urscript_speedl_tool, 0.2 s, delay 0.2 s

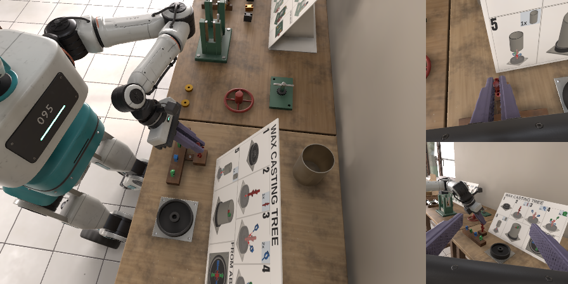R -393 499 27, 81 7 59, 58 7 -81, 128. L -69 703 356, 56 82 -8, -14 0 -99, 10. Base. Camera 794, -3 88 47, 100 4 0

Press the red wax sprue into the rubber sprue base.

speedl(in_tool([0.000, 0.000, 0.000, 0.00, 0.00, 0.00]), a=5) # right
rq_move(0) # right
speedl(in_tool([0.051, 0.003, -0.078, -0.01, 0.01, 0.04]), a=5) # left
rq_move(255) # left
set_base([0.000, 0.000, 0.00])
